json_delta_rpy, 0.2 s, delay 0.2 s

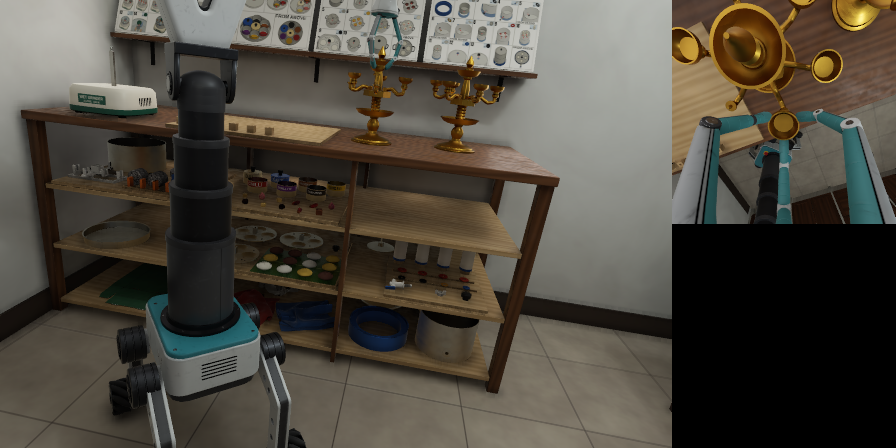R 199 -630 1062, 0 0 -100, -100 7 1, 41, tips 0 -28 199, 23 13 199, -24 14 199. Base. Camera -965 267 1016, 78 -53 -33, -53 -84 10

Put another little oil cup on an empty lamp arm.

{"arm": {"position": {"x": 0.6, "y": 0.1, "z": -0.2}, "grip": 0.15}}
